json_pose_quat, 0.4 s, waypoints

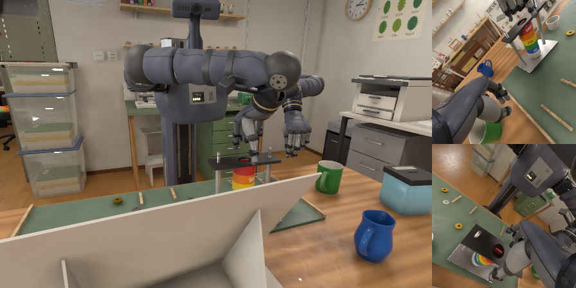R 539 -125 207, 0 0 -100, -97 25 0, 67, tips 15 -9 124, 15 101 125, 6 44 74, -10 40 66, -21 39 60. L 474 127 140, 0 0 -100, -86 52 0, 11, tips 15 -34 124, 24 -60 126, 6 -60 126, -10 -40 66, -21 -39 59. Base. Camera 977 -500 411, -79 53 -31, 55 84 2
{"right": {"position": [0.539, -0.125, 0.207], "rotation": [0.001, 0.611, -0.792, 0.000], "gripper": 0.067, "thumb": [0.015, -0.009, 0.124], "index": [0.015, 0.101, 0.125], "middle": [0.006, 0.044, 0.074], "ring": [-0.010, 0.040, 0.066], "little": [-0.021, 0.039, 0.060]}, "left": {"position": [0.474, 0.127, 0.140], "rotation": [0.000, 0.492, -0.871, 0.002], "gripper": 0.011, "thumb": [0.015, -0.034, 0.124], "index": [0.024, -0.060, 0.126], "middle": [0.006, -0.060, 0.126], "ring": [-0.010, -0.040, 0.066], "little": [-0.021, -0.039, 0.059]}, "base": [0.000, 0.000, 0.000]}

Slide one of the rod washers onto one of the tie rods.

{"right": {"position": [0.484, -0.139, 0.215], "rotation": [-0.003, 0.568, -0.823, 0.000], "gripper": 0.035, "thumb": [0.016, 0.016, 0.107], "index": [0.015, 0.083, 0.114], "little": [-0.021, 0.039, 0.059]}, "left": {"position": [0.473, 0.127, 0.140]}}
